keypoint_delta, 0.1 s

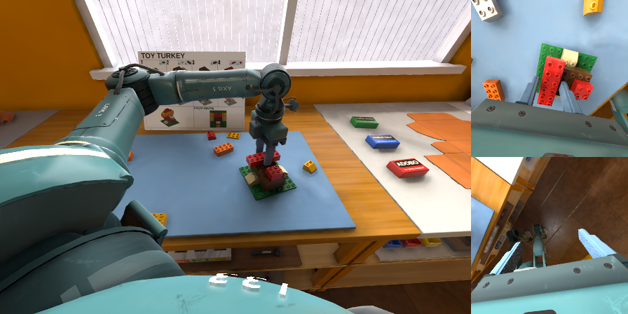R 454 111 -20, 0 100 0, 79 0 -61, 110. L 82 337 392, 0 100 0, 34 0 -94, 42. Base. Head 38 41. Camera 411, 0 66 75, 100 0 0

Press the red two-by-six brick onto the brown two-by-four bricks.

R500500500 L500500500502500494498500506 B500500500 E500500
